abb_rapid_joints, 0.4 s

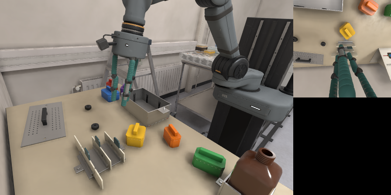R joints 8 14 26 82 -15 74 92, 633 -159 171, 19 2 -98, -69 72 -12, 36. Torso joints 659. Base. Camera 876 233 409, -60 -66 -45, -76 64 7
MoveAbsJ [7.7,13.8,25.9,82.0,-15.2,73.7,91.8], vmax, fine, tool0;
g_MoveTo 36.3;
Set_torso [659.1];
Set_base [0.0,0.0,0.0];

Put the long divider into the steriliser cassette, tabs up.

MoveAbsJ [8.1,4.8,43.5,62.0,-16.7,72.7,73.7], vmax, fine, tool0;
g_MoveTo 30.0;
Set_base [-0.2,0.0,0.0];
